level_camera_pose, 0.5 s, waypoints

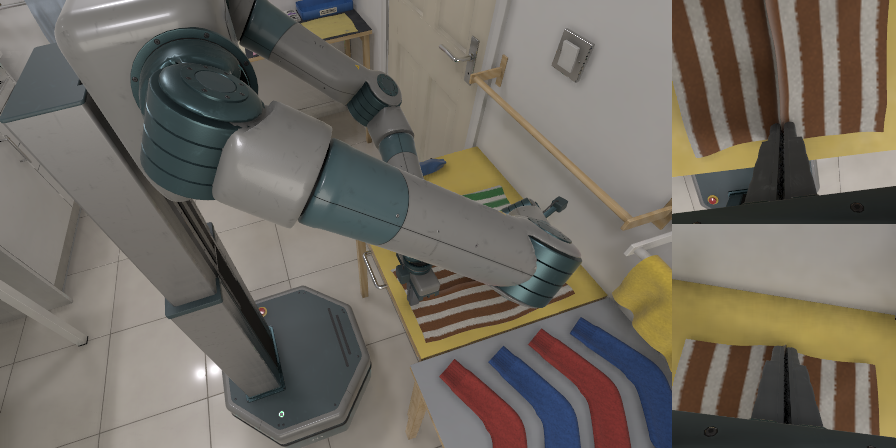R 471 862 551, 51 85 15, 29 -1 -96, 2. L 114 865 449, 0 100 1, 29 0 -96, 2. Base. Camera 1641, -7 77 63, 100 9 0
R618715388551585515529499404002 L529716362500600501529500404002 B500500500

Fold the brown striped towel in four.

R618703387556581516529499404001 L529704361500600500529500404000
